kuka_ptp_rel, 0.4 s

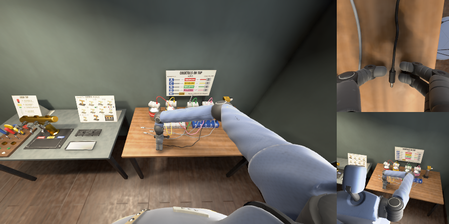R joints 67 16 -104 83 -66 -20 -15, 689 24 2, 0 0 -100, -99 17 0, 27, tips 0 -25 158, 15 24 159, -15 24 159. Torso joints 931. Base. Camera 139 -11 971, 71 -5 -70, -8 -100 0

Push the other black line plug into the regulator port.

PTP_REL {A1 0.00, A2 -0.04, A3 0.01, A4 -0.11, A5 -0.01, A6 0.07, A7 -0.06}
GRIP(16.1)
SET_thumb({thumb_x 0.0, thumb_y 5.8, thumb_z 0.0})
SET_index({index_x 0.0, index_y -6.7, index_z 0.3})
SET_middle({middle_x 0.0, middle_y -6.3, middle_z 0.1})
